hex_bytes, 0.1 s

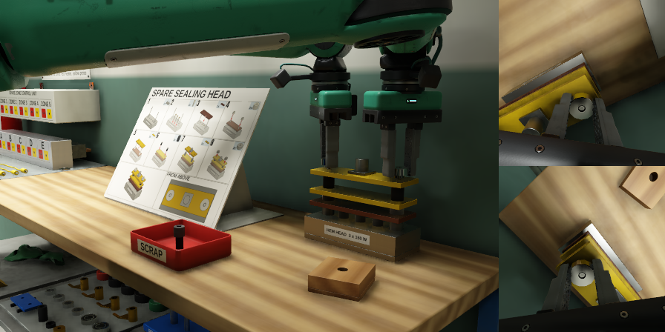R 235 137 779, -1 100 0, -96 -1 -27, 27. L 140 137 878, 1 100 1, -9 0 100, 27. Base. Camera 278, 0 17 99, 100 1 0

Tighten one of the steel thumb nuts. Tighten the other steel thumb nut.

8018008007F77F5AB2FFF8007FA800805800AB6FFF800800800
